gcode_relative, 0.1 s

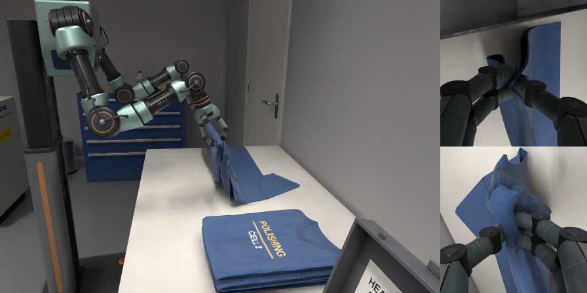R 541 -322 222, 38 -4 -92, -89 25 -38, 0, tips 0 -10 146, 12 7 146, -12 7 146. L 586 254 235, 38 -4 -92, 87 -32 37, 0, tips 0 8 146, 12 -6 146, -12 -5 147. Base. Camera 252 -1380 559, 25 92 -31, 97 -26 2

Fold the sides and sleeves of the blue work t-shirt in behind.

T1 G91 G1 X-7.2 Y0.8 Z-5.7 A-0.4 B-1.0 C0.0 S0.0
T2 G91 G1 X-8.0 Y0.7 Z-6.6 A0.0 B-0.8 C-0.2 S0.0
